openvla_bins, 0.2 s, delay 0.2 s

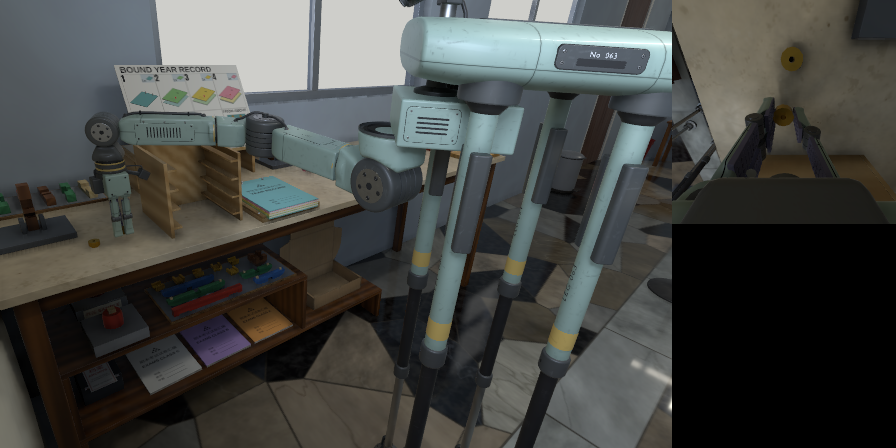R -544 5 1046, -7 90 42, -67 -36 66, 23. Base. Camera 521, 6 -90 -42

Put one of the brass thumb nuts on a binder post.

130 95 113 128 128 129 25 128 128 128
